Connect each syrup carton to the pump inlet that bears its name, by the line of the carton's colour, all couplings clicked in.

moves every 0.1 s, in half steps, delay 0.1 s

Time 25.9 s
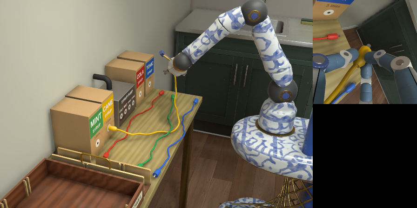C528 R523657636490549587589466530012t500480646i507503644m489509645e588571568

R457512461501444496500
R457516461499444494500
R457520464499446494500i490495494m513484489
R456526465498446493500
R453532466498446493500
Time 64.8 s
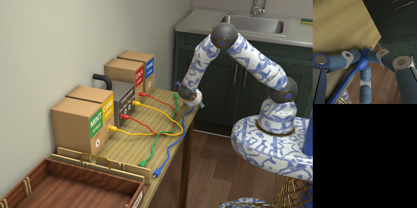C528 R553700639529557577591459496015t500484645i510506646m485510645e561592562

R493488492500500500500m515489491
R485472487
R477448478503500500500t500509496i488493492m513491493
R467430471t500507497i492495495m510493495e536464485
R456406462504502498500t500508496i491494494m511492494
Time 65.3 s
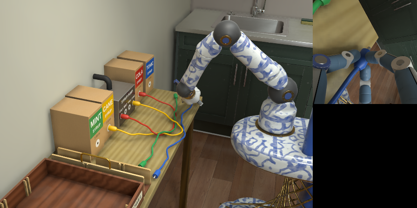C528 R550694637529556577591459496014t500483645i508505645m484510645e564589561

R448390456504502498500t500510496i489493493m513491493
R446382455507502498500t500511494i487492491m515490491
R445382457507502498500t500512494m516490490
R441378459507504498500
R439380465505504496500
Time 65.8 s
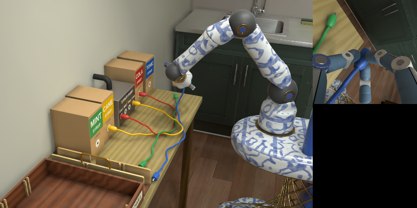C528 R537666626531553579590458493014t500483645i508505645m484510646e576579558

R435378470505504496500
R432380477507504498500
R427384498507506498500
R425396521507508498500
R431436566507510498500
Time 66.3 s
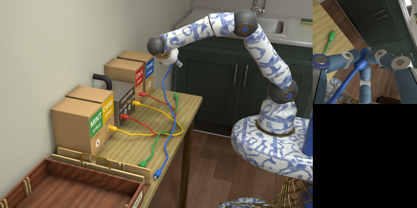C528 R520635619535550580589457488014t500483645i508505645m484510645e575580557

R443482604e426568543
R461530623504496498500
R478562618506484499500m515489491
R498590603506470499500
R511606586506460499500
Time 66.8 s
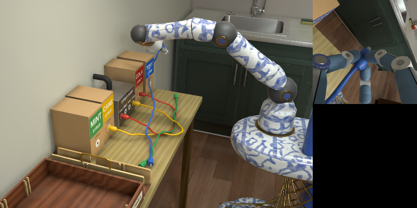C528 R507634643536547581588455486014t500483645i508505645m484510645e561592567

R517608565502450501500
R516604549499444502500
R515594536497442500500e526474489
R513582527496442499500
R508568516494446501500i488492492m515489491
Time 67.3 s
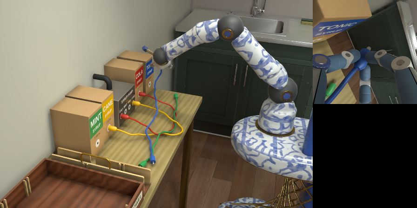C528 R509659660499545589586455523014t500483645i508505645m484509645e567586567

R509560512493450500500
R510558510492450497500e514488538
R510556510494450495500e533480584
R507552510494448495500e545482610
R501548508494446495500
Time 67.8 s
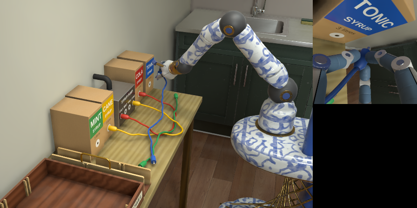C528 R510675663461549578566456560014t500483645i508505645m484509645e571583574

R501548506494442495500
R501548506492442494500t499513494i489492493
R500540503494448495500
R500534503494456495500
R502528501495464496500
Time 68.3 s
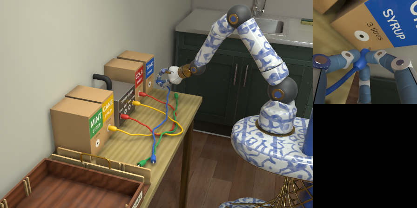C528 R509686663433554551530457585014t500483645i508505645m484509645e583584600

R503520502497474498500
R502514501498484499500t499513493i490492493
R502506501498492499500t499512494i493493495m513491492
Rt499509495i497495497m511493494
Rt499509495
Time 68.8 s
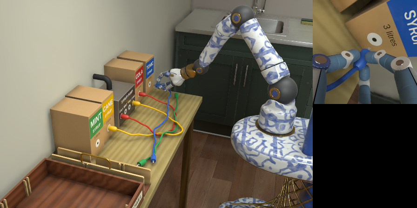C528 R508691663425556535511459590014t500483645i508504645m484508645e589587611

Rt499510495
Rt499510495
hold
R496500502500498500500
R489500504500496500500
R486500505502494501500
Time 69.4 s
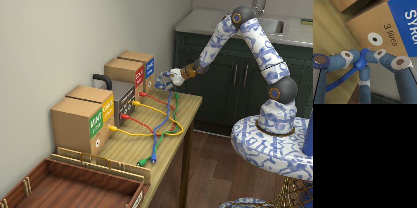C528 R508691663425557534511459591015t500482645i509504645m484509645e589587611

R485498507502494501500
R485498507500494503500
R484500505
R482500507
R482498507
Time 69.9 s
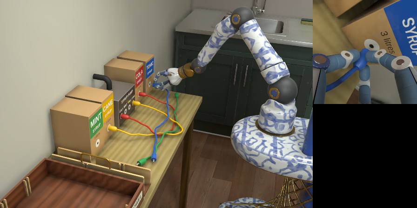C528 R504691664423555531507459591015t500482645i509504645m484509645e589589614

R486498505t499510495i497496498m511492494
R489500504500500500500t499512494i495495497m512492493
Rt499513494i494494496m514491492
Rt499515493i492493495m516490491
Rt499514494
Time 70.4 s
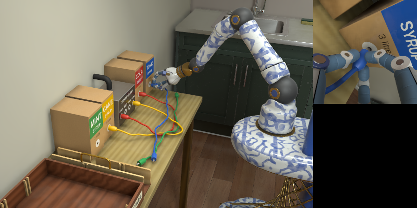C528 R503691665423556531507459591014t500482645i508504645m483508645e588590614

R494500501t499514494
R501502498t499514494
R508502496t499514493
R514500495t499515493
R519498494t499513493i496495496m513492493
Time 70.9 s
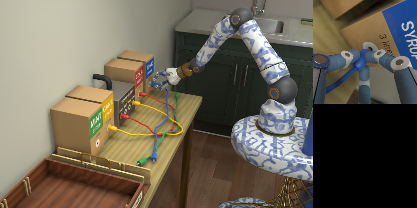C528 R503691665423556531507459591014t500483645i508504645m484508645e588590614

R520500493t499510495i498496498m510493495
R515502493t499510495
Rt499510495m510492495
Rt499510496
hold
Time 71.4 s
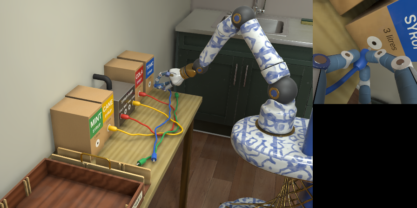C528 R507691663423555532507459591015t500483645i509504645m484509645e590588613

hold
R499498502
R495500504502500501500
R492500504502500504500t499510495
R489500504502500504500
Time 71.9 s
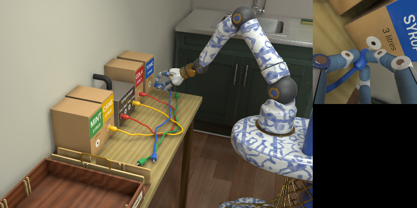C528 R506691664423555532508458591015t500483646i509504645m484509645e590588613

R489500504
R486500505
R482498507
R482498507
R488500506
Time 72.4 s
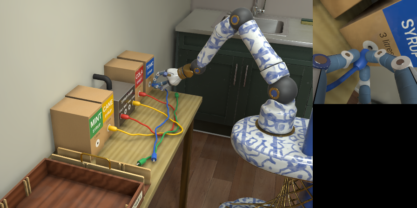C528 R503691665422553532508458590015t500483645i509504645m484509645e588590614

R492500504t499511494i496496497m511491494
Rt499513493i494495496m513490493
Rt499514493i492494495m514489492
Rt499515492i491494495m515489491
R496500502t499515492
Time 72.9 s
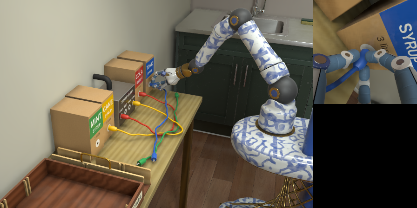C528 R501691665422553532508458590014t500483645i509504645m484508645e587591614

R491500506t499515492
R487500508t499514493i492493495
R484500508
R481500509
R478500509t499514493i494494496m517491491
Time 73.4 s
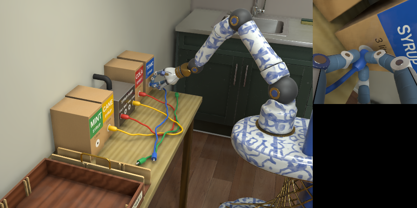C528 R501690666422554532508458590013t500483645i507503645m483507645e587591615

R478500509
R474500511t500512494i486493490m518493491
R476500509
hold
R490500503
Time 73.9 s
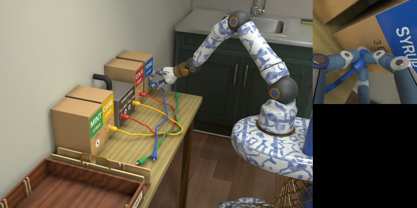C528 R498690667422554532508458590013t500482645i506503644m482507645e586593615

R498500499
R501500498
Re492500494
hold
hold
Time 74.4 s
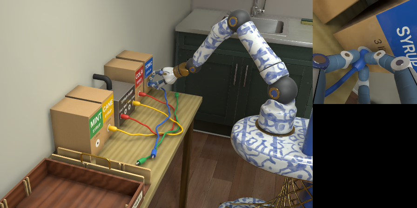C528 R498690667422553532508458590013t500483644i506504644m482508645e586592615

R498500499
R502500497
R505500496
R505500496t500509497i490493493m515492493
R505500496500500500500t500510496i488491491m516491491
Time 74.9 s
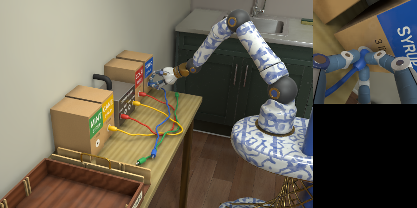C528 R498690667422553532508458590013t500483644i507504644m483508645e586592614

Rt500511495i487491490m517490490
R504500498
Rt500508496i490493493m513492493
R503500500t500503499i496498498m505497498
Rt500499500i501500500m499500500
R504498498t500499500i501501500m499501500
R505496496t500498500i502501500m499501500
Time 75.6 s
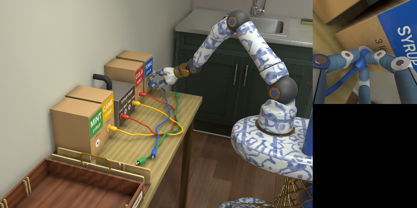C528 R499690667422553532508457590015t500482645i507505644m482509646e586592614

R509488494500500503500t500498500i502501500m498501500
R514480488502498504500t500497499i503502500m497501499
R518470476502492507500i504502500
R521462458502484507500t500498500i509505501m499501500
R522456429502472507500t500498501i509505502m501501501
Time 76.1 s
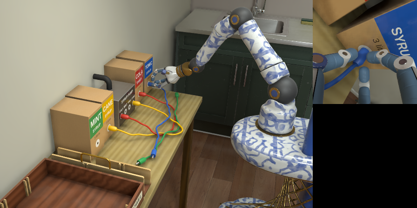C528 R501687664420551531508457590022t500479645i510506644m479511646e588589613

R519456400502460507500t500498502i508504502m501501501
R511464377501450506500
R503474368499442502500i503501501
R497482363498438499500
R494488364500438497500
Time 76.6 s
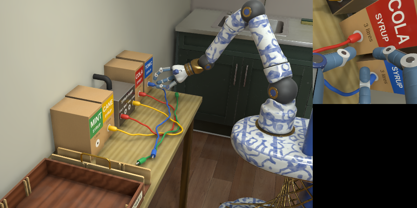C528 R505676637411546501478455587031t500476647i519511646m479512646e598580608

R492492360501436496500
R489496360500436493500
R488500362500438493500
R486504361503438492500
R487508359505438494500
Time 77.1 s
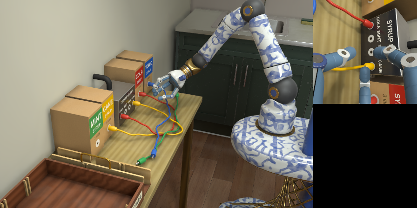C528 R503674600425549456435456562031t500476647i520511647m479512646e595579605

R489514360506438492500
R489518363509440492500
R491524364510440493500
R494528376512448494500
R496530390512454494500
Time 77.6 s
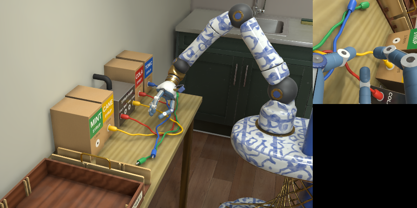C528 R502679563461557428410459516031t500476647i520511647m479512646e581583598

R499526414511464496500
R498520439508474499500
R499512467
R501504488502496501500
R500500500500500500500e501502506
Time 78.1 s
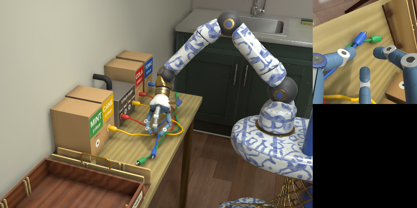C528 R502685543485564425409462486031t500476647i520511647m479512646e570588589

Re502502507
hold
hold
R498508479497496500500
R494518458492492501500
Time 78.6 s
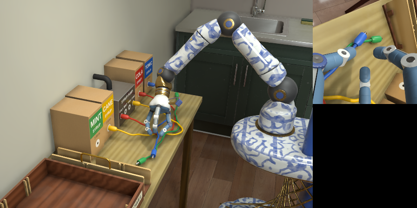C528 R502685543485564425409462486031t500476647i520511647m479512646e571588590

R492528447489492502500
R493534445489492502500
R495536459493494502500
R496534475496496502500
R498528489497498500500
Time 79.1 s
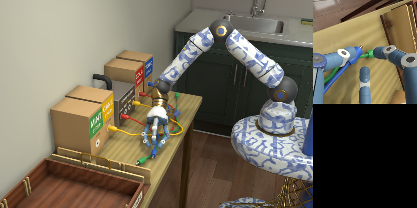C528 R500692531490558419410460482031t500476647i520511647m479512646e563597590

R498522496
R500516500
R502512501
Re498506509
hold
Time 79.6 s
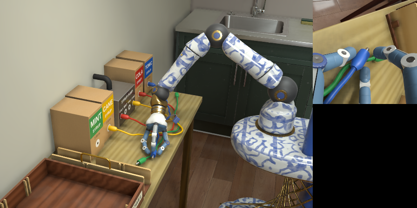C528 R500698530490557419411459482031t500476647i520511647m479512646e560601590

hold
hold
R499502502t500503500i498499500m502499500
R499506504t500505500i496498500m504498500
Rt500505500
Rt500505500i496498500m504498500
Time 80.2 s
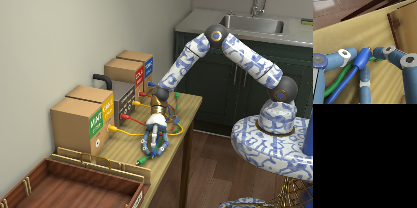C528 R500699530490557419410459482028t500479647i519511647m481511646e560602591

Rt500505500i496498500m504498500
Rt500505500i496498500m504497500
Rt500500499i495497500m500499500
Rt500504498i496497498m505497498
Rt500510495i489493493m512493493
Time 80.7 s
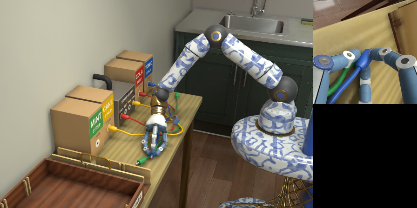C528 R500699530490557419410459482019t500483647i515509647m484510647e560602592

Rt500515493i485491490m518490490
Rt500511495i488493493m514492492
hold
Rm513491493
hold
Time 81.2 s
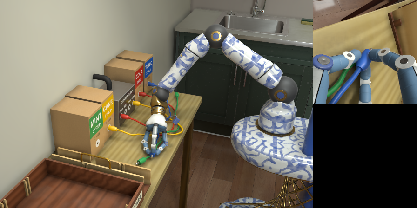C528 R500699530490557419410459482016t500485646i513507646m485509646e560602592

hold
R499484502497502500500
R499464502494504501500
R502438501492506501500
R503418502489510502500
R502394511485518504500e555444513
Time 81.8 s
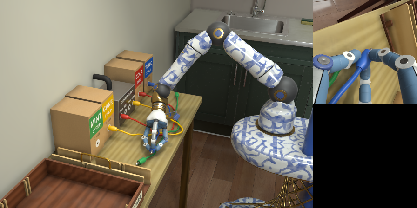C528 R500692530488554417410458486016t500485646i513507646m485509646e563598592

R499378522481526506500t500511495i487493493m515490492e573436516
R500376537478536506500t500513494i485492491m516489490e583432512
R499390549480544507500t500514493i483491490m518488489e589434504
R496414562484550508500
R493440570487552508500t500514493
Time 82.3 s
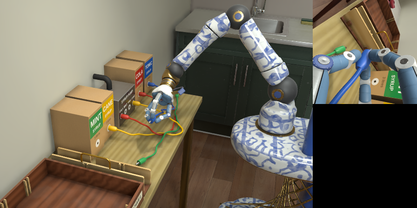C528 R499663538462541417413454517016t500485646i513508646m485509646e582581594

R491464576490554507500m519488488
R491480576492554504500
R492494578495556504500
R491504580496556505500
R489514582498556503500
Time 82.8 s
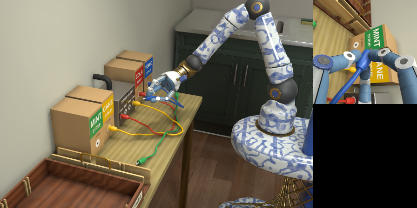C528 R496653558425532442434453559016t500485646i513508646m485509646e596572590

R487522582499556502500
R485530581500556500500
R483540580501558498500
R482554581501558496500
R480570577502554491500
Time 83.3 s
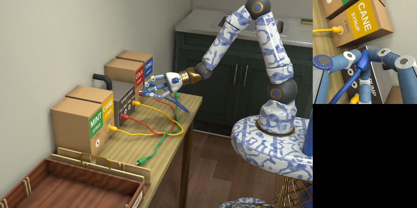C528 R492660580406531485471453583016t500485646i512508646m485509646e595572588

R478588571499550487500
R479600559497544483500
R481594543497532483500
R484578525496520485500
R489560514497512488500
